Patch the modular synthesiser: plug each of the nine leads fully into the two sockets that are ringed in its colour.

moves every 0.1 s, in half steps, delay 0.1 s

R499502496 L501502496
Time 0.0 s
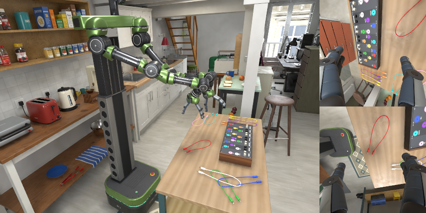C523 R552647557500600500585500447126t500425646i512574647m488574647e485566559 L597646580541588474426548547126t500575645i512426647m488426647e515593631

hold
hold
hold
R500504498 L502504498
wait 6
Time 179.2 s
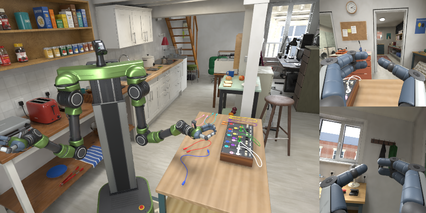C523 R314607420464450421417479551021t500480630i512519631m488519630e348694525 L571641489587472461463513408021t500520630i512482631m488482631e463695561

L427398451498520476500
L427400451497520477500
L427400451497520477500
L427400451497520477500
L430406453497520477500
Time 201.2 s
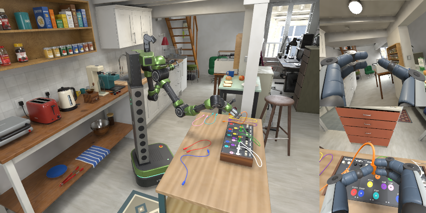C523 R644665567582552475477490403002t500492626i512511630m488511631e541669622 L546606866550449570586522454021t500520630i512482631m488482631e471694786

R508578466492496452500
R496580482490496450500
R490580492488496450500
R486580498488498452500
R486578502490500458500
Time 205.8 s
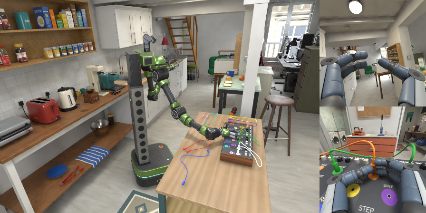C523 R645696562597506476476492403001t500493626i512511630m488511631e533675625 L546606866550449570586522454021t500520630i512482631m488482631e471694786

R496514502
R496516502
R496520502
R496522502
R496524502
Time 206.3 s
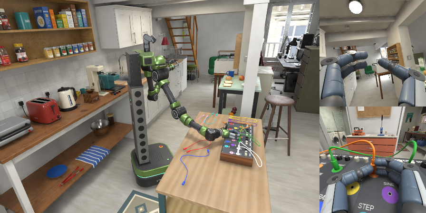C523 R645698562597506476476492403001t500493626i512511630m488511631e534674624 L546606866550449570586522454021t500520630i512482631m488482631e471694786

R494526502
R494530502
R494534502
R494540502
R500504498500500500500
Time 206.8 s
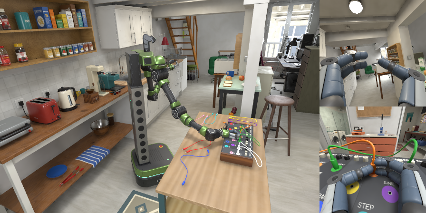C523 R645698562597506475476491403002t500492626i512511630m488511631e534673623 L545607867550449570586522454021t500520630i512482631m488482631e471694786

hold
R500502498
hold
hold
hold
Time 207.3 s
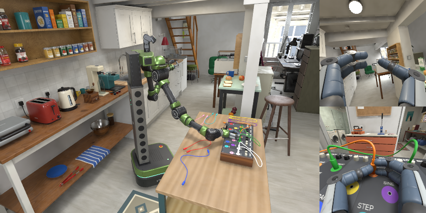C523 R645698562597507475476491403002t500492626i512511630m488511631e534674624 L546606866550449570586522454021t500520630i512482631m488482631e471694786

hold
R498498500500500500500
hold
hold
hold
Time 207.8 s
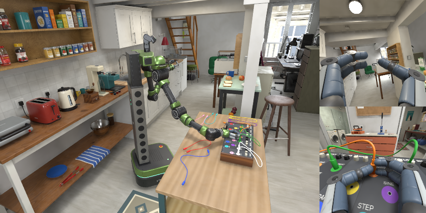C523 R645698562597508475476491403002t500492626i512511630m488511631e534674624 L546606866550449570586522454021t500520630i512482631m488482631e471694786

R498498500500500500500
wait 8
Rt500514490i500487491m500485491
Rt500502498i500497496m500496496
Rt500490503i500506500m500505500
Rt500488504i500507500m500507500
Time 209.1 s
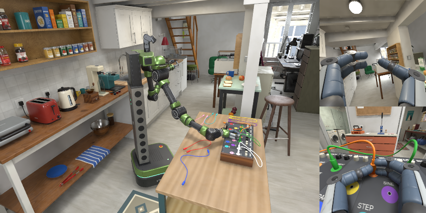C523 R645698562597508475476491403005t500490626i512512630m488512630e534674624 L546606866550449570586522454021t500520630i512482631m488482631e471694786

Rt500488504i500508501m500508500
Rt500494502i500504501
Rt500499500m500504500
Rm500500501
Ri500499500
hold
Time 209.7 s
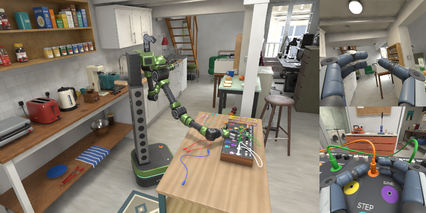C523 R645698562597508475476491403022t500480629i512518631m488519631e534674624 L546606866550449570586522454021t500520630i512482631m488482631e471694786

Rm500499500
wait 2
R470496508500500496500
R444492516
R426474520504502502500
R428448524508506508500
R446422530516510518500
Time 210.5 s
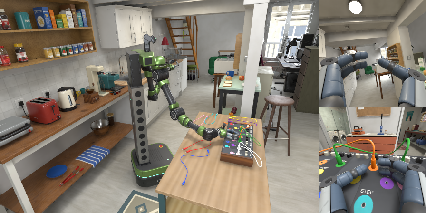C523 R637696564596508475476493403021t500480629i512518631m488519631e526681630 L546606866550449570586522454021t500520630i512482631m488482631e471694786

R468408540522514526500
R490404556528516532500
R502412570530518534500
R508430586532520534500
R512446598532520534500
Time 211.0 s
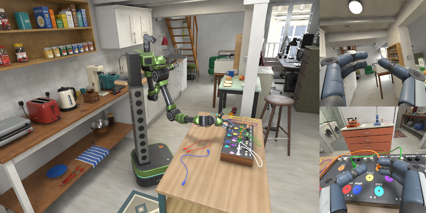C523 R633680574590532469466502406021t500480629i512518631m488519631e523685639 L546606866550449570586522454021t500520630i512482631m488482631e471694786

R512464608532520534500
R514478612532520536500
R514488612532520536500
R516492612532520536500
R516492612532520536500
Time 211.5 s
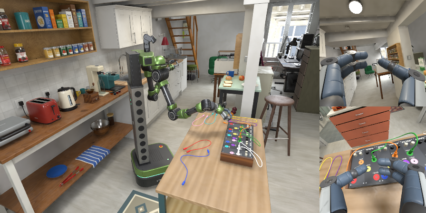C523 R636675595573559467451512413021t500480629i512518631m488519631e528686646 L546606866550449570586522454021t500520630i512482631m488482631e471694786

R516494612532520536500
R516494612532520536500
R516496612534518536500
R516500610534518536500
R516510608532518536500
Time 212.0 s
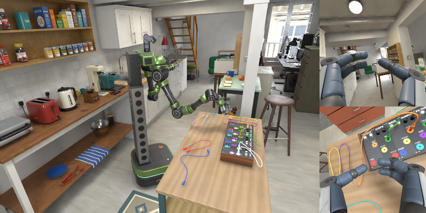C523 R639675618551582475437516424021t500480629i512518631m488519631e538683650 L546606866550449570586522454021t500520630i512482631m488482631e471694786

R516528602532520536500
R514546594532520536500
R512568578532520536500
R510582562532518534500
R508596548532518534500
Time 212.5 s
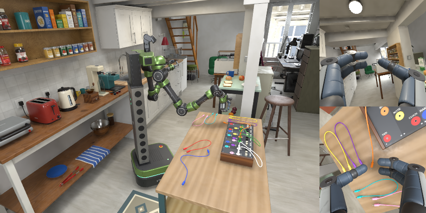C523 R642683637526596489423514438021t500480629i512518631m488519631e545680654 L546606866550449570586522454021t500520630i512482631m488482631e471694786

R506600538532520534500
R506602530530518534500
R504598524528518532500
R502588516520512524500
R500574508514508514500
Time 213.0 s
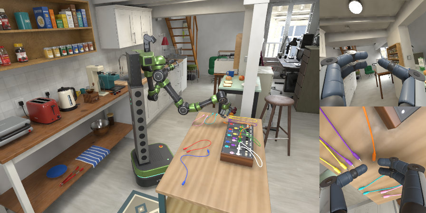C523 R643704645502600509413506450021t500480629i512518631m488519631e548678654 L546606866550449570586522454021t500520630i512482631m488482631e471694786

R498548504
hold
hold
R498500500
hold
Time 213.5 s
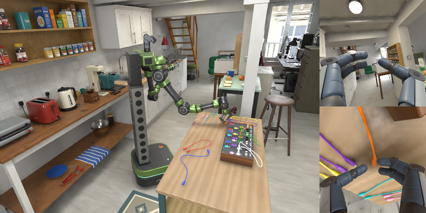C523 R643712646498599513412504453021t500480629i512518631m488519631e548678654 L546606866550449570586522454021t500520630i512482631m488482631e471694786

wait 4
R498500500500502500500
R496504498500506500500
R496508498500512500500
R494512498502514500500
R496514500502514500500
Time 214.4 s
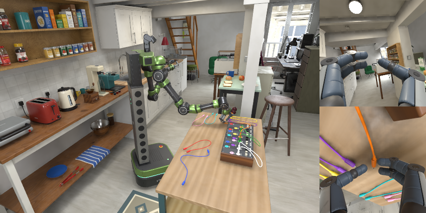C523 R643713645498599513410504456021t500480629i512518631m488519631e547679655 L546606866550449570586522454021t500520630i512482631m488482631e471694786

R498514500502514502500
R498512500500512502500
R498512500500510500500
R498514500
R498514500
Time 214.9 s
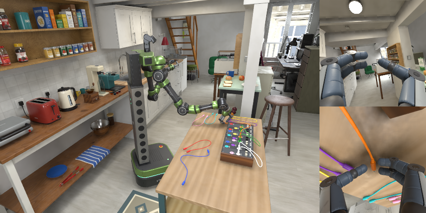C523 R642716645499599514407504464021t500480629i512518631m488519631e545680655 L546606866550449570586522454021t500520630i512482631m488482631e471694786

R498514500
R498514500
R498514500
R498516500
R498498500i500501501
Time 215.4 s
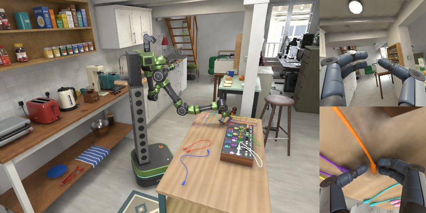C523 R642718645500599514407505465021t500480629i512518629m488519631e545680656 L546606866550449570586522454021t500520630i512482631m488482631e471694786

Ri500501502
hold
hold
Ri500501502
hold
